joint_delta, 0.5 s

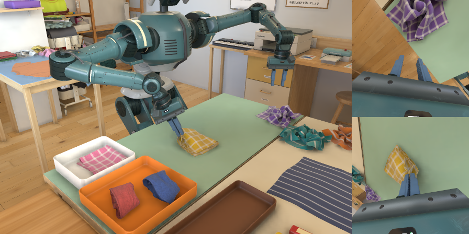R joints 52 85 -69 128 -102 53 90, 379 -280 56, 30 31 -90, -65 -63 -44, 3. L joints 114 54 -123 100 103 -75 -11, 468 295 119, -1 -1 -100, -77 -63 1, 35. Torso joints 293. Base. Camera 1028 -982 565, -62 66 -42, 73 69 -1

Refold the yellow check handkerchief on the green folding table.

R447556462530460386494499 B500500500
